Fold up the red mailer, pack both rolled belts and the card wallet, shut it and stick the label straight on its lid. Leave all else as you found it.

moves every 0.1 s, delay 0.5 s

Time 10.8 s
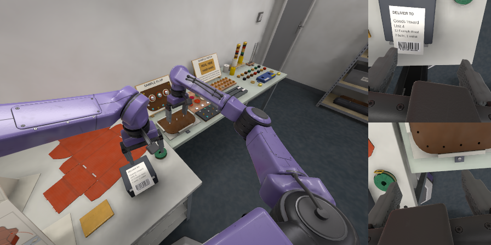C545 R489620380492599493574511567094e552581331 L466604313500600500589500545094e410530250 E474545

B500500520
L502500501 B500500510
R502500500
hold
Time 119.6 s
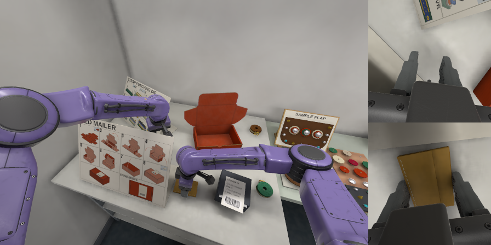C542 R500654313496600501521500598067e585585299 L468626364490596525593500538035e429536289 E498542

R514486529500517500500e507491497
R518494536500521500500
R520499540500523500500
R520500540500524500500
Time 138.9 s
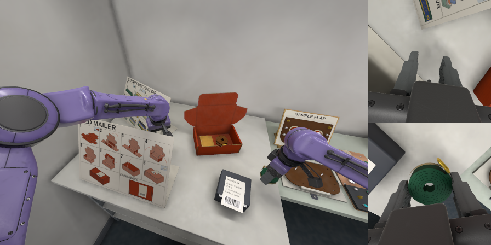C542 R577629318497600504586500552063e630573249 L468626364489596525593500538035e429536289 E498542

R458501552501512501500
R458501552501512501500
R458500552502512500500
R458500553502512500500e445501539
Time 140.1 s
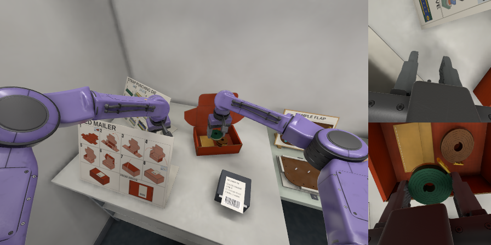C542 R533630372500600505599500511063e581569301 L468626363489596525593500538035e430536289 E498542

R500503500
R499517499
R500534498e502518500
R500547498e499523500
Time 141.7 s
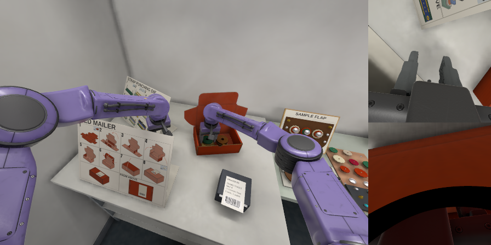C542 R531651375500600506600500508063e576579303 L468625364490596525593500538035e429535289 E498542

hold
hold
R500499500500500500511
hold
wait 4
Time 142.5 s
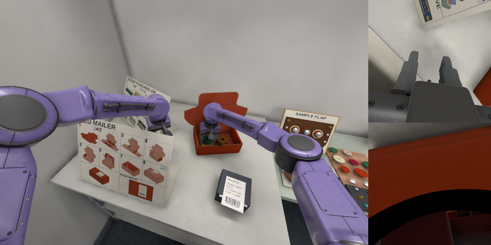C542 R531650375500600506600500508074e575579303 L468625364490596525593500538035e429535289 E498542

R500488499
R500467500
R501450500
R504447500e508476497
R514459500503500500500e519485494
R529475502508500501500
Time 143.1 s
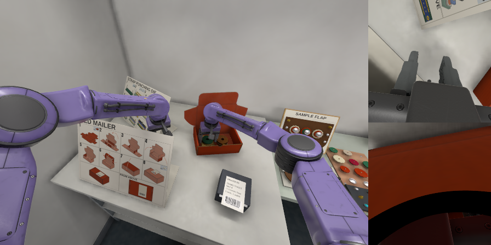C542 R531650375500600506600500508074e576578303 L468625364490596525593500538035e429535289 E498542

R546489504512500501500
R559496505515500502500
R564497506517500502500e557504469
R565498505518500502500e555506464
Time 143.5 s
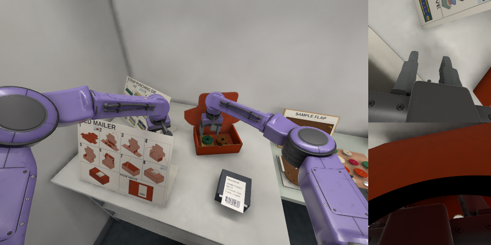C542 R534632376500600508600499508074e579571302 L468626364490596525593500538035e430536289 E498542

R557502505516500501500e544510467
R543510503512500500500
R525524502507500500500
R511542501
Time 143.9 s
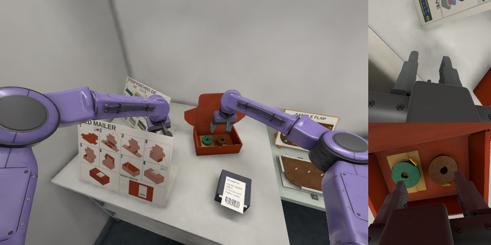C542 R551630377498597524600500508074e598570293 L468626364490596524593500538035e429536289 E498542

R503543501
R501529500
R500510500
hold
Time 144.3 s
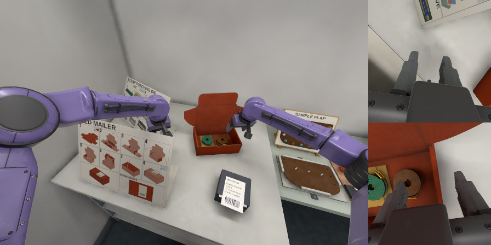C542 R568635379497591541600500508074e610573284 L468626364489596525593500538035e429536289 E498542

hold
hold
R500500500500500500460
R500500500500500500460
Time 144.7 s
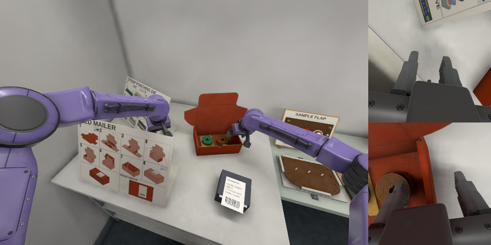C542 R569645379497591541600500508074e610576284 L468626363490596525593500538035e429536289 E498542

R500499500500500500460
R500499500500500500470
hold
hold
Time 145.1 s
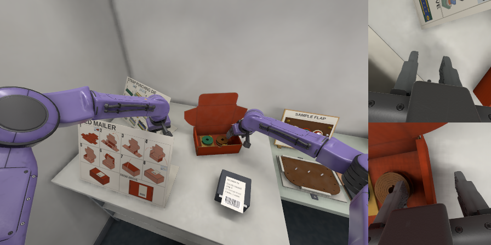C542 R569645379497591541600500508054e610576284 L468626364490596525593500538035e429536289 E498542

hold
R499500500500500500494
hold
hold
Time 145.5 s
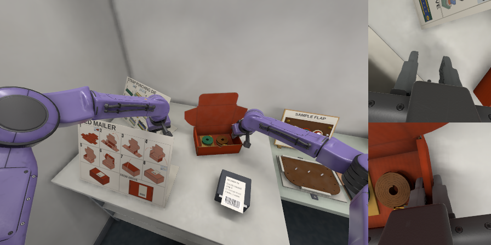C542 R569644379497591541600500508013e610576284 L468626364490596525593500538035e429536289 E498542

R502500497500501500500
R506500493500503500500
R512500485500505500500
R517500478500507500500e516501483
R521500473500509500500
R522500471500510500500
R522500471500510500500
R521500471500510500500
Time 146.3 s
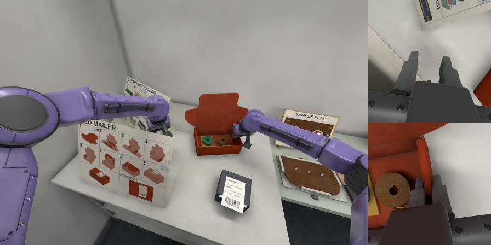C542 R572644375498591541600500504013e612576282 L468626363490596524593500538035e430536289 E498542

R520500471500510500500
R520500471500510500500
R520500471500510500500
R519500470500510500500
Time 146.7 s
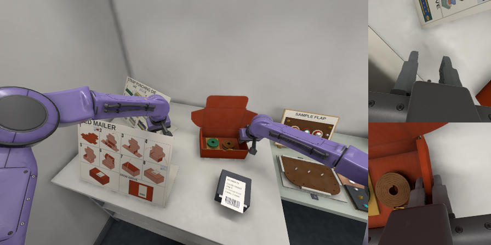C542 R579644365503591541600500491013e619575274 L468626364490596524593500538035e429536289 E498542

R517500469500510499500
R516500468500510499500
R516500468500509499500
R516500468500509500500
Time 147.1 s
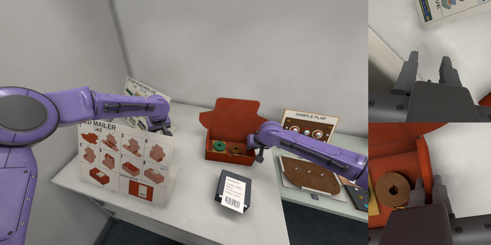C542 R586644356508591540598500480013e624575265 L468626364490596524593500538035e429536289 E498542

R515500468500509500500
R515500468500509500500
R514500468500509499500
R514500468500509499500
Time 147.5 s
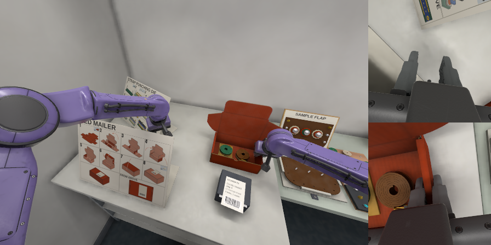C542 R592644345513591539595500468013e629575255 L468626364490596524593500538035e429536289 E498542

R512500471500509499500
R511500476500507500500
R507500484500505500500
hold
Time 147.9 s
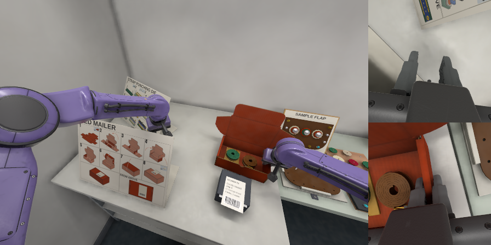C542 R597644333517591537590500457013e631576243 L468626364490596524593500538035e429536289 E498542

hold
hold
R500500500500500499540
R500500500500500500540
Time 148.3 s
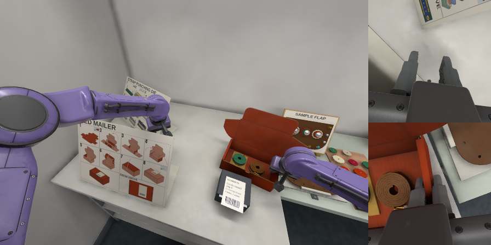C542 R601644324520591535586500449013e632577235 L468626364490596525593500538035e429536289 E498542

R500500500500500500540
hold
R500497500
R500485500
R499471500
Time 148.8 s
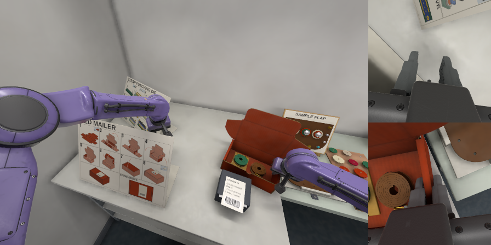C542 R601644324521591535585500448031e632577234 L468626364490596525593500538035e429536289 E498542

R495459500499500500500
R488455501496500502500
R473457504492500504500
R460461507488500507500
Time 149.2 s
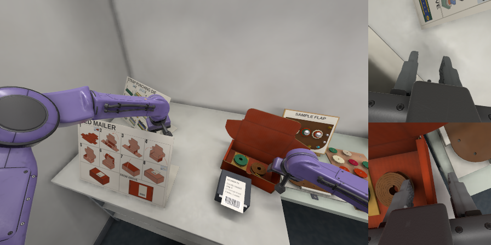C542 R601644324521591535585500448055e632577234 L468626364490596525593500538035e429536289 E498542

R455468508487500507500
R461473507489500506500
R476484504493500504500
R489492501
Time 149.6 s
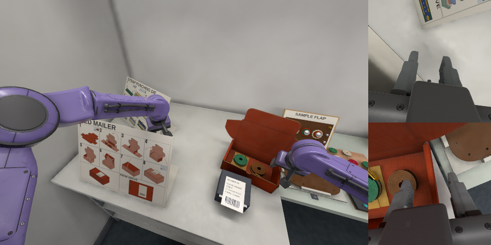C542 R599630324520592533585500448055e632576236 L468626364489596525593500538035e429536289 E498542

hold
hold
hold
hold
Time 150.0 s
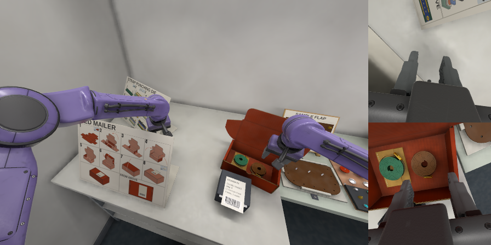C542 R584618326512598518585499448055e630571251 L468626363490596524593500538035e430536289 E498542

hold
R500501500
hold
hold
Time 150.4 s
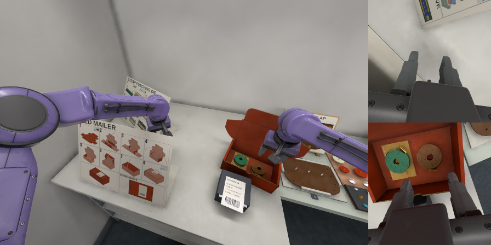C542 R583617326511598518585500448055e629570252 L468626364489596525593500538035e429536289 E498542

hold
B500500499
B500500493
B500500480
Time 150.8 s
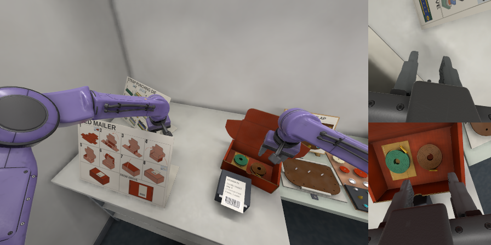C542 R583618327511598518585500448055e629570252 L468626364490596525593500538035e429536289 E498542

R501500499 L501500500 B500500464
B500500450
R503500499 L503499500 B500500439
R502500499 B500500430
R501500499 B500500424
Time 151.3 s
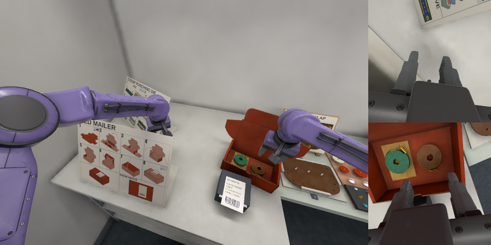C542 R583618326511598518585500448055e630570252 L468626364490596525593500538035e430536289 E498542

L501500499 B500500421
B500500421
B500500424
B500500431
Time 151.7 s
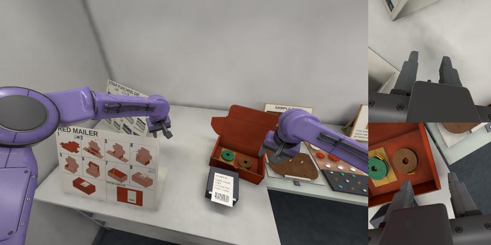C542 R583618326511598518585500448055e629570251 L468626364490596524593500538035e430536289 E498542

B500500440
L498500500 B500500451
B500500463
L498500500 B500500478
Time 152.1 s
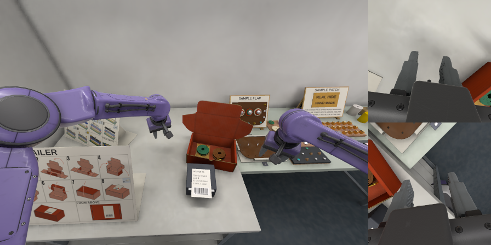C542 R583618326511598518585500448055e630571248 L469626364489596524593500538035e432536291 E498542

R498500501 L498500500
L497500500
hold
R499499500 L499500500
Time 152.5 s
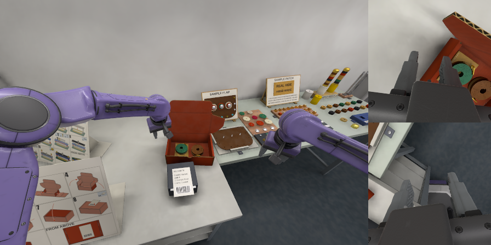C542 R583618326511598518585500448055e630571250 L468626364489596524593501538035e430536290 E498542

hold
hold
R500500500
hold
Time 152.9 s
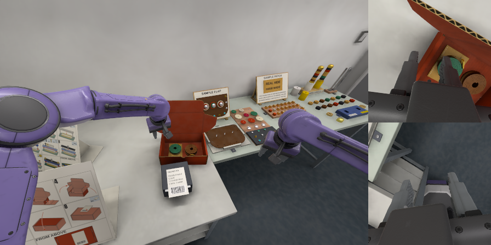C542 R583618326511598518585500448055e629570252 L468626364489596525593500538035e429536289 E498542

hold
hold
R492498504498503505500 L499496498497497495520
R483496509495507510500 L497491496495493491500
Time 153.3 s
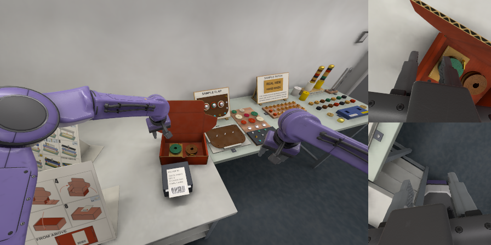C542 R583618326511598518585500448055e629570252 L468626364489596525593500538035e429536289 E498542

R474493514493510515500 L495487494492489486500
R469493517492511517500 L494486494491488484500
R468492518491512518500 L495485493490487482500
R468492518491512518500 L495484493490487482500
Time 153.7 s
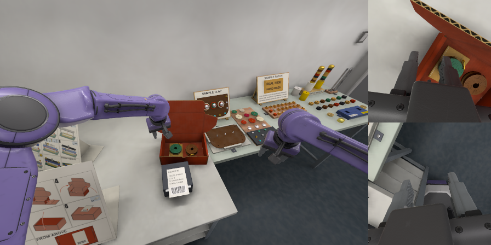C542 R583618326511598518585500448055e629570252 L468626364490596524593500538035e429536289 E498542

R468491517491512518500 L495483493490487483500
R468491517492512518500 L495483493490487483500
R468491518492512519500 L496483493490488483500
R468491519492513519500e490503518 L496483494490488482500e474509494
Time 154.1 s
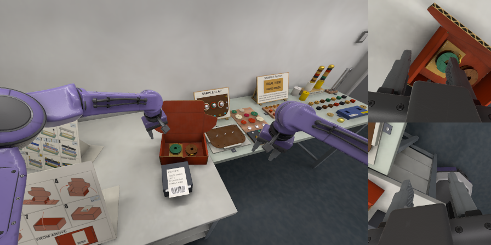C542 R574616331495599509578510438055e626567261 L467621361504599515586489550055e421536288 E498542

R468490519491513519500 L496483494490488482500e475510494
R468490519491512518500 L496483496490487483500e476511493
R469490519492512518500 L496484498490487483500e480510494
R469489519492512518500 L498484500490487483500e483511496
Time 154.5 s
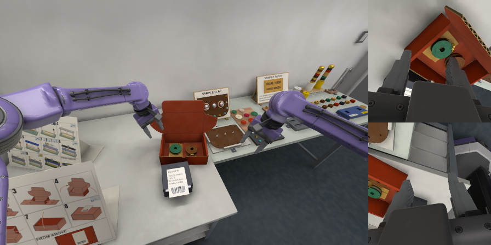C542 R562613338473596500564518425055e622566268 L465615359524597505573479565055e412538286 E498542

R469489519492513519500 L499486502490487483500
R469489520492512519500 L500486505490487483500
R471489521492512519500 L500488509490487482500
R473488522491512518500 L501488512491488482500
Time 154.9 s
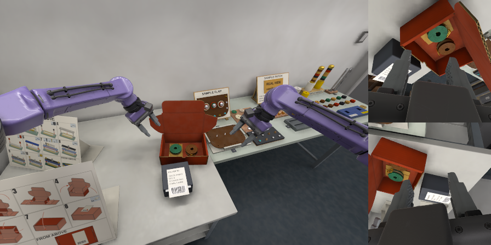C542 R549609346449586495545521413055e618567275 L463608357546589499554473580055e403541283 E498542

R478488524491513518500 L502489515491487482500
R482487527491513518500 L503490516491487483500
R487487530492513519500 L503491518490487483500
R491486532492512519500 L503491519490487483500
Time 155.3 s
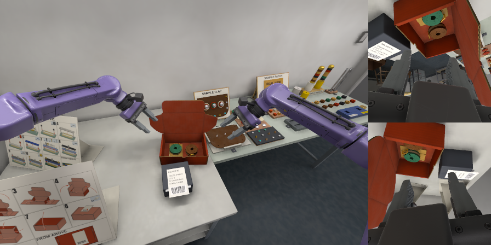C542 R540605352432573495528520406055e614569280 L463604358562578497537474589055e399546283 E498542

R494487534492512518500e488514512 L503491520490487482500
R496486535492512518500e486515511 L503491520491487482500
R497488532492512517500 L502491519491487482500
R497489527493510515500 L502490519491487483500
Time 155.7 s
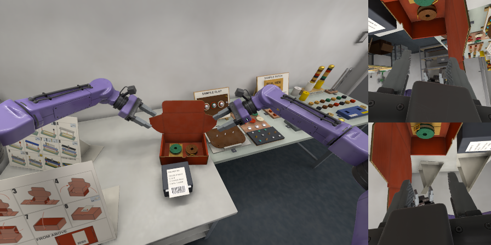C542 R532601361417556500509513401055e610571284 L464600363578563500517479596055e397551284 E498542

R498493517495507509500 L502492518491488484500
L501492516493490486500
R500499502500501501500 L501495510495493491500
L500497504498497496500
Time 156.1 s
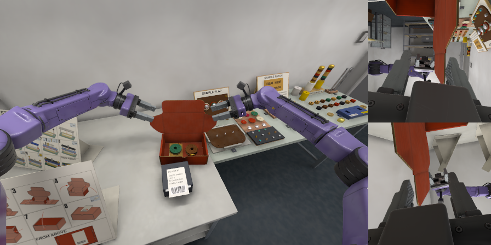C542 R529595374406534509491502400055e605576289 L465596371590542508495491599055e397557286 E498542

hold
L500500500
hold
hold
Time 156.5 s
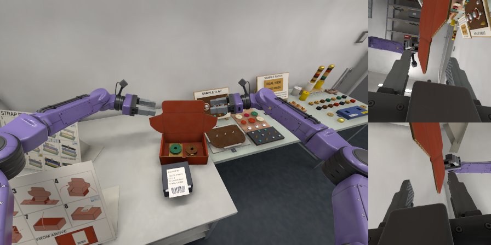C542 R529593379405527513485496401055e603577290 L465593377595527517482503598055e397562287 E498542

Le503494501
L501500499e508486503
Le512479502
Le515478503
Le517478503
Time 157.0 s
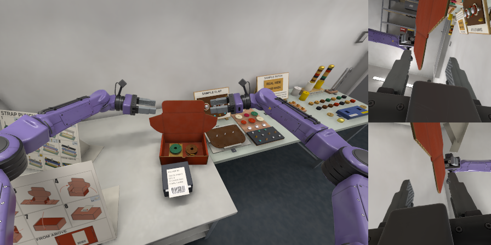C542 R529593379405527513485497401055e603577290 L465593378595527517481504598055e397562287 E498542

Le520479504
Le521481504
Le523483504
Le524485505
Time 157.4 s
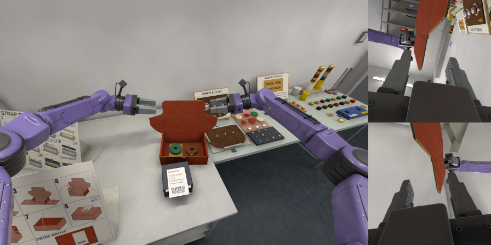C542 R529594379405527513485497401055e603577290 L465593377595527517481504598055e400556288 E498542

Le520488503
hold
L500500500
hold
